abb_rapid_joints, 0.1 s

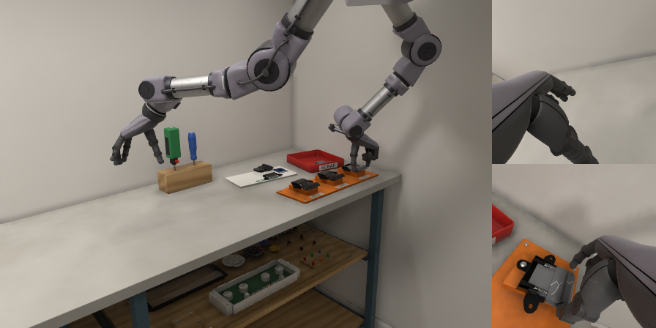R joints -44 16 87 -8 -74 151, -30 -467 847, -1 0 -100, -75 -66 0, 40, tips 15 9 124, 24 84 126, 5 43 74, -11 40 66, -27 38 59. L joints 29 -15 55 160 49 -169, 623 5 996, 0 0 -100, -100 0 0, 96, tips 15 12 123, 26 -105 124, 5 -106 125, -16 -106 122, -40 -102 103. Torso joints 788. Base. Camera 114 1005 1298, 19 -94 -29, -98 -19 -3
T_ROB_R: MoveAbsJ [-43.7,15.8,86.6,-8.2,-73.8,150.9], vmax, fine, tool0;
T_ROB_R: g_MoveTo 40.2;
T_ROB_R: Set_thumb [14.8,8.7,124.4];
T_ROB_R: Set_index [23.9,84.4,125.7];
T_ROB_R: Set_middle [5.0,43.4,74.2];
T_ROB_R: Set_ring [-11.3,40.2,65.7];
T_ROB_R: Set_little [-27.1,37.8,59.5];
T_ROB_L: MoveAbsJ [29.0,-15.0,55.1,160.0,48.6,-168.6], vmax, fine, tool0;
T_ROB_L: g_MoveTo 96.0;
T_ROB_L: Set_thumb [15.0,12.0,123.1];
T_ROB_L: Set_index [25.9,-105.4,124.4];
T_ROB_L: Set_middle [5.0,-106.2,125.3];
T_ROB_L: Set_ring [-16.1,-106.3,121.7];
T_ROB_L: Set_little [-39.7,-102.0,103.2];
Set_torso [787.7];
Set_base [0.0,0.0,0.0];

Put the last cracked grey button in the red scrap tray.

T_ROB_R: g_MoveTo 35.7;
T_ROB_R: Set_thumb [14.8,11.7,124.4];
T_ROB_R: Set_index [22.9,79.4,125.8];
T_ROB_R: Set_middle [5.0,43.5,74.3];
T_ROB_R: Set_ring [-11.5,39.9,65.7];
T_ROB_R: Set_little [-27.4,37.9,58.8];
Set_base [0.1,0.1,0.0];
